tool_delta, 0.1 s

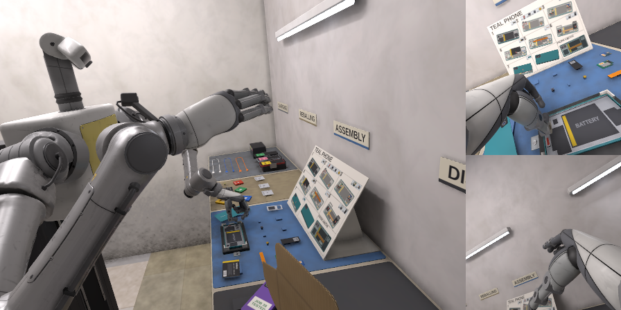R -5 76 555, 36 24 90, 88 -41 -24, 104, tips 9 -10 133, 25 112 135, 7 113 135, -11 113 131. L -48 585 1028, 11 98 -19, -98 7 -21, 4, tips 17 -36 122, 18 -66 124, 7 -47 79, -11 -44 71. Base. Camera 628, -4 28 96, 99 13 0

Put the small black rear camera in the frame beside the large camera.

R500500500500500500500 L513463498496502499501t500500500i500500500m500500500r500500501 B500500500
